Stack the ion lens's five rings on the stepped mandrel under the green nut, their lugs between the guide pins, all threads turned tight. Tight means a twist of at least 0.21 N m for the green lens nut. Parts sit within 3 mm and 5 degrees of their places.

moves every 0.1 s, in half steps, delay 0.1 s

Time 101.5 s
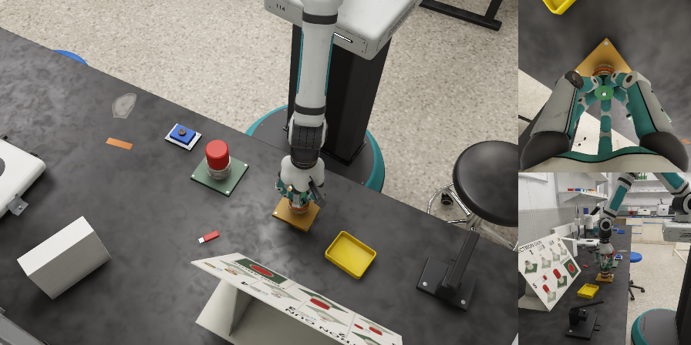C557 R522766410500600501417500556024t500480646i517492645m514514645r489518646l479496646e528617464

R501496504t500516491i482513488m481488487r509477486l527501485
R501494504t500505498i494502497m495495497r504494497l508501497
Rt500499500i499497500m502499500r503502500l500503500
R501494504i500497500m502499500
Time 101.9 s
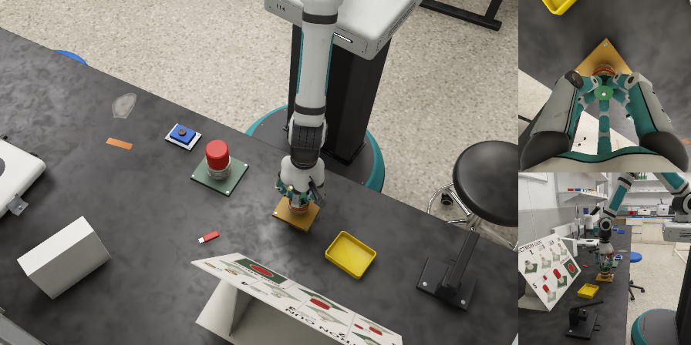C557 R522766410500600500417500556026t500479646i518494646m514515646r487518647l478495647e528617464

R501490504t500499499m501500499r502500499l500501499
R501478504i500499499m500500499r501500499l500500499
R499462504496500499500t500497500i502499499m501502499r499502499l497499499
R499446504485500501500t500493501i507498500m503506500r496505500l494497500
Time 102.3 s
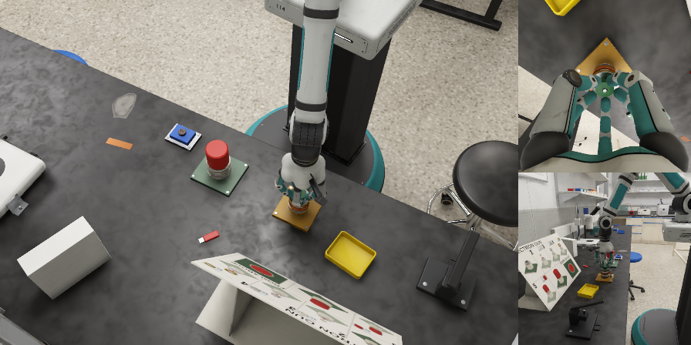C557 R522763410500600500417500556029t500478646i519491646m516516646r488520646l477496646e528615465

R499434504474500504500t500490501i511498501m504510501r493508501l491495501
R500432506459500505500t500488500i513498501m505512501r492509500l490494500
R501436508447500507500t500488500i513497501m506512501r492509500l489494500
R499440509442500509500t500488500i513497500m507511500r492509500l489495500
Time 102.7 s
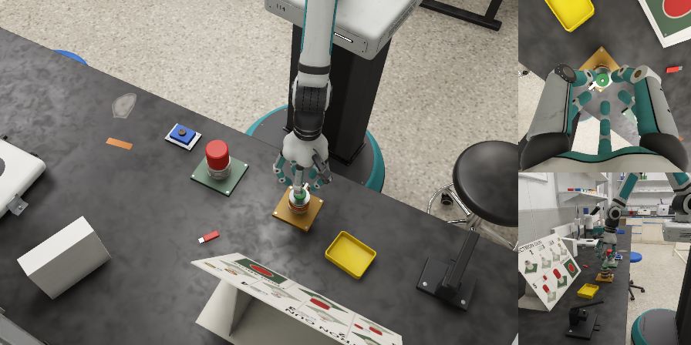C557 R522749410497597476417511555051t500466647i531489646m520526646r481528646l468491646e530604478

R501444508444498508500i510497500m505508500r494507500l491497500
R500448506449498506500t500495500
R499458504458500505500l497499500
R499486503468500504500i501500500
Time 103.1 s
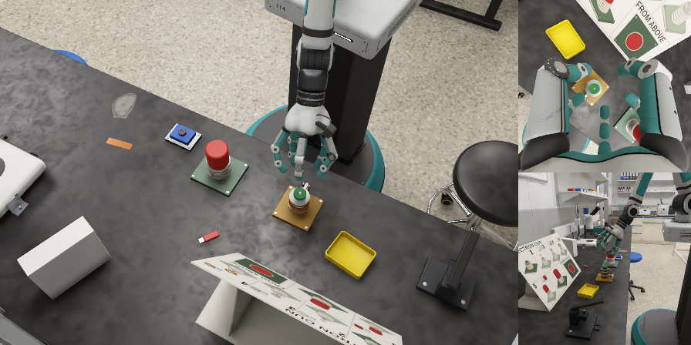C557 R522737410493579440416528546072t500456647i542486646m526535646r474536646l458487646e531596492

R499510503480500502500
R499514503490500501500
hold
hold
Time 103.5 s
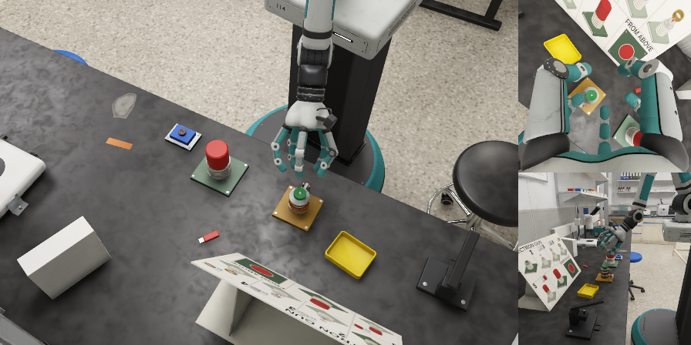C557 R522738410492571430415532542073t500455647i543486646m526536646r474536646l457486646e531597489

hold
hold
hold
hold
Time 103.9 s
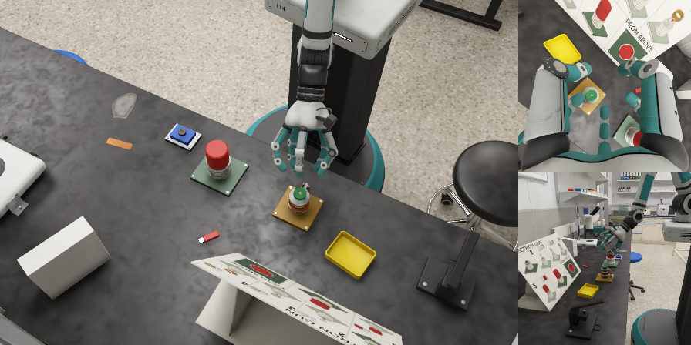C557 R522737410492571430415532542073t500455647i543486646m526536646r474536646l457486646e531597489

hold
hold
hold
hold
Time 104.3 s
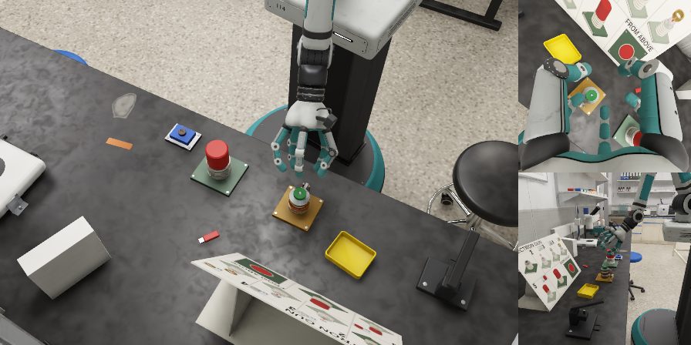C557 R522738410492571430415532542073t500455647i543486646m526536646r474536646l457486646e531597489

done
